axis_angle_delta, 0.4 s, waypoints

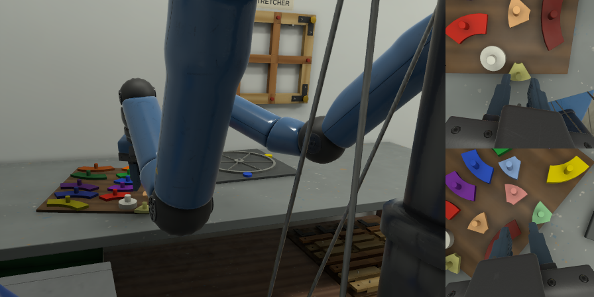R 640 103 80, 37 22 -90, 50 -86 0, 28. L 520 221 77, 18 -9 -98, -46 -89 0, 28. Base. Camera -367 380 409, 90 -36 -26, -36 -93 4

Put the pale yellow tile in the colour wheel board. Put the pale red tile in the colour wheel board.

right position: 6.2 3.9 -0.4; rotation: 0.49 -0.87 -0.05 8.6
left position: 0.3 -0.3 -0.4; rotation: -0.16 -0.04 -0.99 2.9
base: 0.0 0.0 0.0
